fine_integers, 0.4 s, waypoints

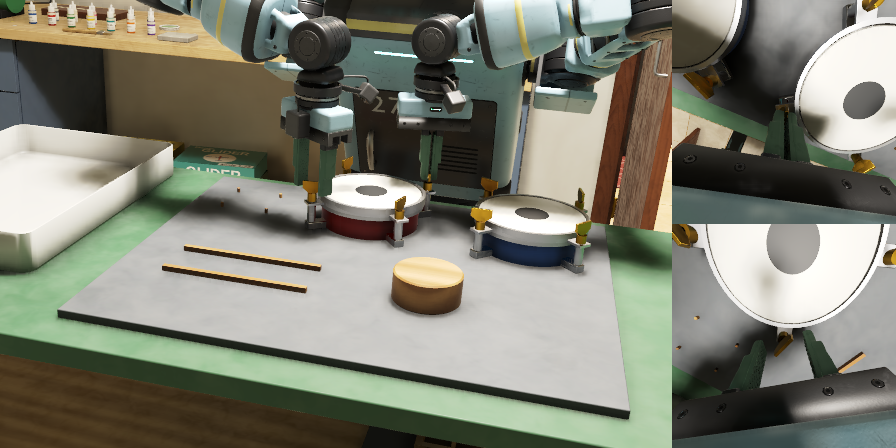R 454 -109 86, 0 -1 -100, 57 82 -1, 47. L 334 49 88, 0 1 -100, 24 -97 -1, 3. Base. Camera 1582 205 489, -90 -22 -37, -25 97 5
45410,-10854,8645,-9321,-30001,163,4678,33442,4910,8817,-31078,-3748,5,293,0,0,0

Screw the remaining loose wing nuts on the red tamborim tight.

45445,-10860,8652,5697,-30842,129,4678,33451,4900,8823,-29321,11176,172,34,12,-1,0
